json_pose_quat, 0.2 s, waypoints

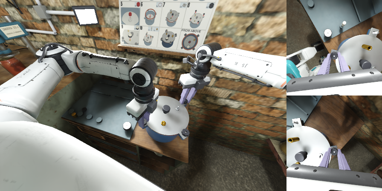R 551 -30 169, 0 0 -100, 62 -78 0, 28. L 340 121 169, 0 -1 -100, 98 -21 0, 30. Base. Head 25 46. Camera 142 33 567, 63 29 -72, 42 -91 0
{"right": {"position": [0.551, -0.030, 0.169], "rotation": [0.001, -0.945, -0.328, 0.001], "gripper": 0.028}, "left": {"position": [0.340, 0.121, 0.169], "rotation": [0.003, 0.778, 0.629, -0.004], "gripper": 0.030}, "base": [0.000, 0.000, 0.000], "head": [0.436, 0.805]}

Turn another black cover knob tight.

{"right": {"position": [0.552, -0.029, 0.168], "rotation": [-0.003, -0.996, -0.085, 0.001], "gripper": 0.016}, "left": {"position": [0.342, 0.125, 0.169], "rotation": [0.003, 0.907, 0.422, 0.000], "gripper": 0.016}}
